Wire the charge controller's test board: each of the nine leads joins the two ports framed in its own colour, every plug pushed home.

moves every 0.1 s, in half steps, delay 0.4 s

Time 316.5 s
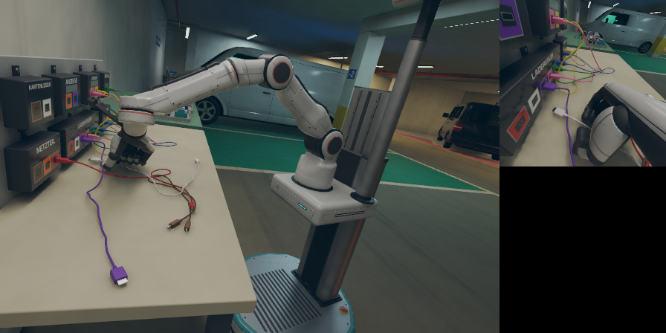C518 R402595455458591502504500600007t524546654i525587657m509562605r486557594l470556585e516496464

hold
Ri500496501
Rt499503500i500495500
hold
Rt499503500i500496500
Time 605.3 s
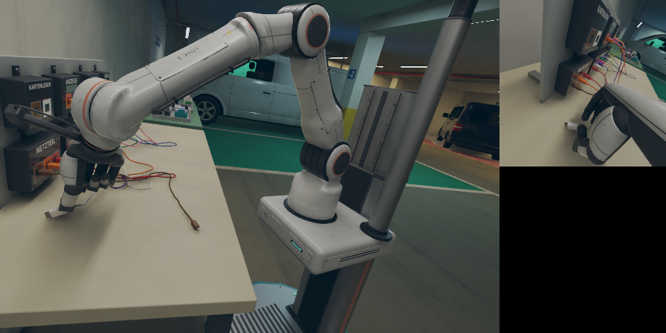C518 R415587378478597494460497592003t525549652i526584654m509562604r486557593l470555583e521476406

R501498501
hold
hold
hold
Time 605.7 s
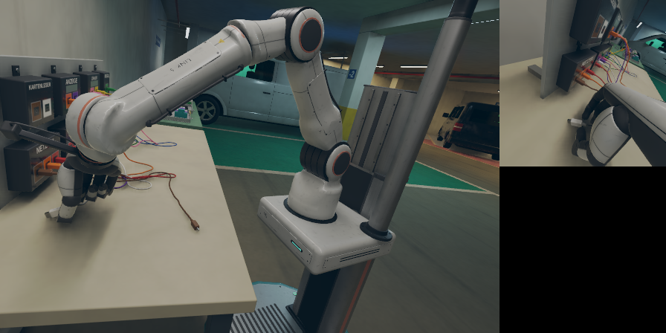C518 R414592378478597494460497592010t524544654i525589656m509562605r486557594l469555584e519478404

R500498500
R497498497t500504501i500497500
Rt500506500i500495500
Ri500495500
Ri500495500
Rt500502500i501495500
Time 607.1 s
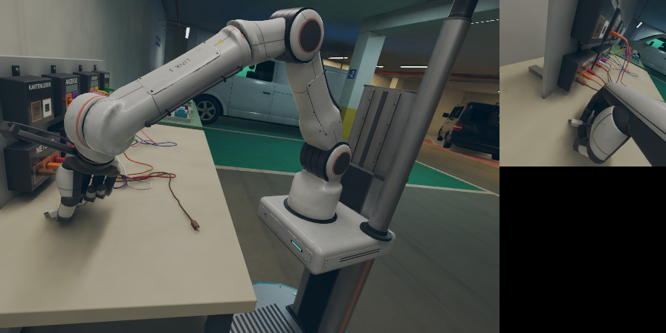C518 R414592377478597494460497592000t524551655i526579658m509562605r486557594l469555584e518479404

Rm500500495r500500496
Ri502482490r500501496l501501497
R501490501i494484490m500500496r500501496l500501497
R501482501t507517491m500500496r499501496l500501497
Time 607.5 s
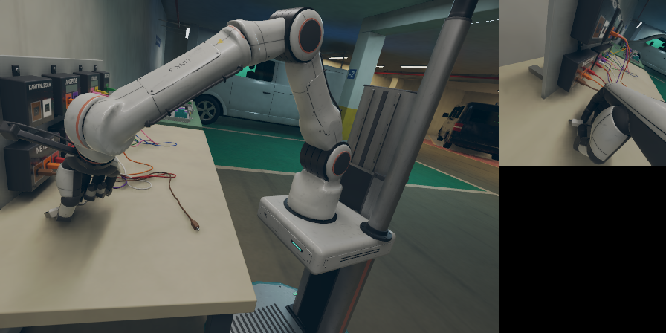C518 R414592377478597494460497592000t525552653i528579656m509561600r486557589l470557580e518479404

R501470501t506519490i500481489m500500496r499501496l500501497
R501466501m500501496r499501497l500501497
R501476501
R501492501t503520490m500502498r500502498
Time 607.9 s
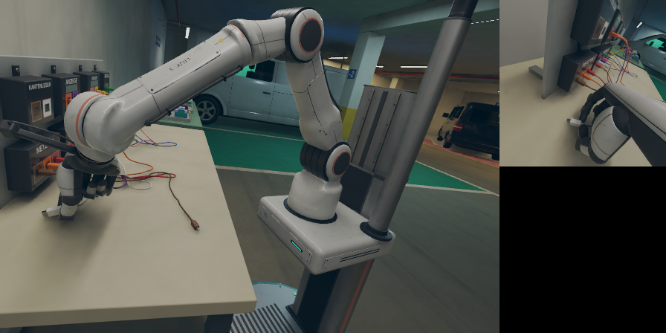C518 R414591377478597494460497592000t523553655i529577657m509561594r486558584l470558575e519478404

hold
hold
R503484506492498512500
R506472511482498525500
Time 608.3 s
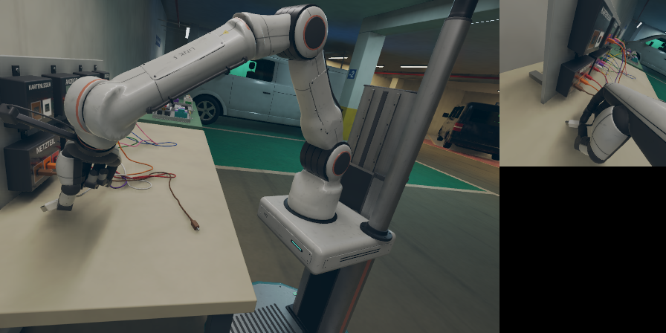C518 R414586377478597494460497592000t523553655i526577657m509563590r486559581l469559573e520477405

R506462520473498532500
R504462525467496535500t504520489i504480488r499501499
R502462530461496532500
R501464528458496527500
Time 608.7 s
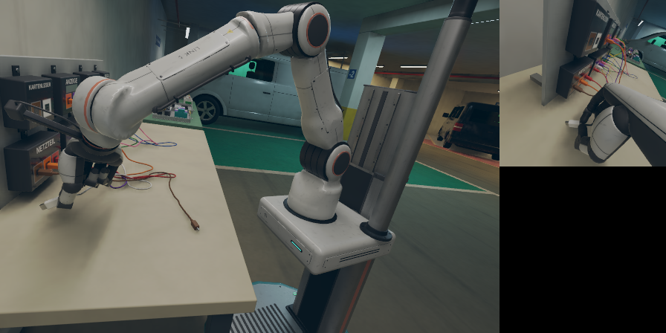C518 R414583378470594488459499591000t523554655i526577657m509563589r486560580l469559573e525473409

R498464531454498523500
R498466534451498517500
R498466537451498511500
R497466535451500506500
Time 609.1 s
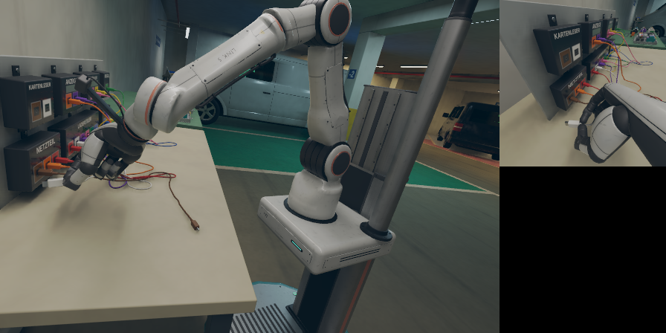C518 R413576381451580465456512589000t524553655i527577658m509563589r485561580l469559572e534466418

R497470533449504499500
R495474531450504494500
R492474529453504494500
R492474529455504493500
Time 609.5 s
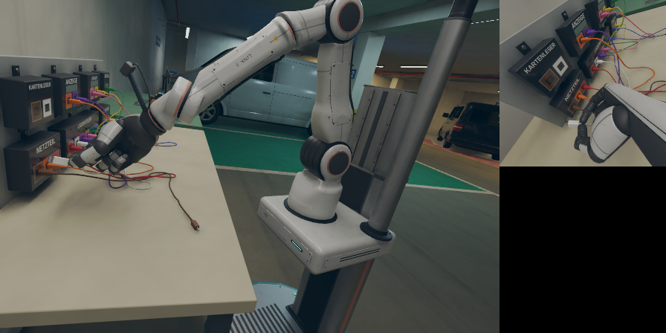C518 R411567387443556440452537579000t524553655i527577658m509563589r485561580l469559572e544461428

R492474529456500491500
R491474530457496487500
R488472530460494484500
R487472532461492480500
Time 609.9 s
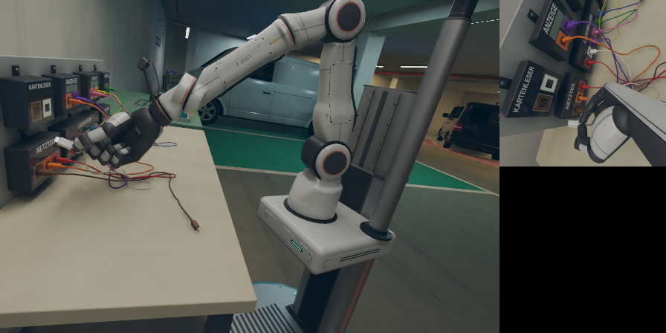C518 R410560392442532425456566561000t524553655i527577658m509563589r485561580l469559572e547460433

R487472529465490476500
R487472529469490471500
R485472527474488467500
R482474527479488464500
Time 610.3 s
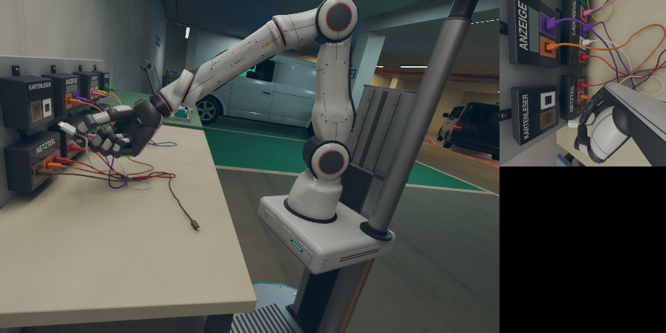C518 R408553397446512417464586535000t524553655i527577658m509563589r485561580l469559572e544461436

R478474526483488462500
R479478522489490462500
R482486516493492469500
R486492509497494480500
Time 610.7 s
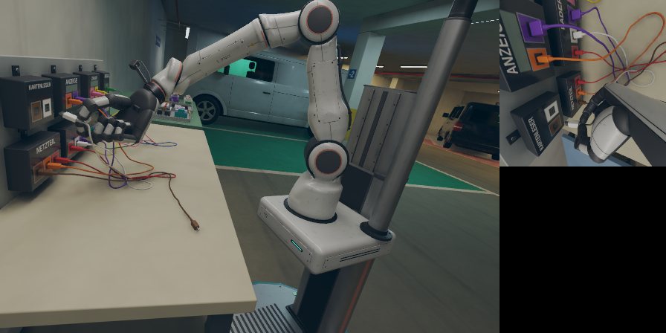C518 R404545404455504411488599510000t524553655i527577658m509563589r485561580l469559572e533464441

R492494503498496490500
R497496500500498497500
hold
hold
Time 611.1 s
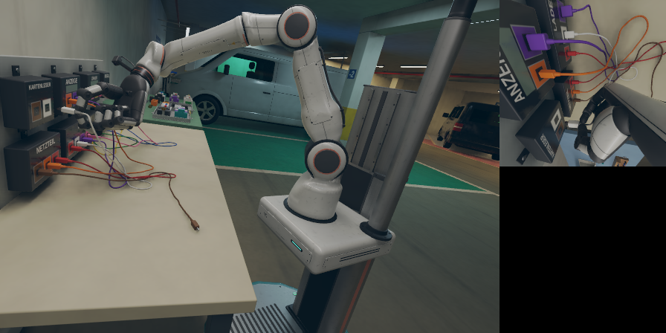C518 R401543408461509408512599504000t524553655i527577658m509563589r485561580l469559572e523469444

hold
hold
R503498500500500500500
hold
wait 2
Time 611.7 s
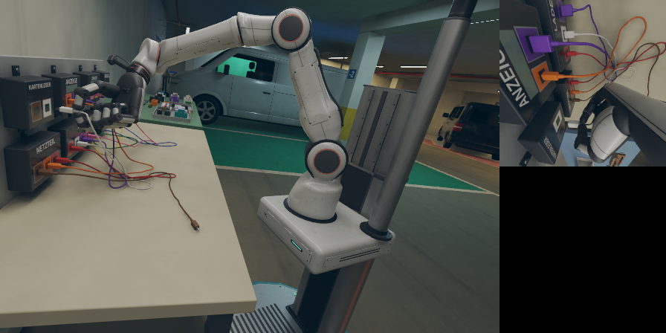C518 R401543408462509408514599504000t524553655i527577658m509563589r485561580l469559572e522470444

hold
hold
R503498497
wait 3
R496498502
R490500502
R487500502
R487500502
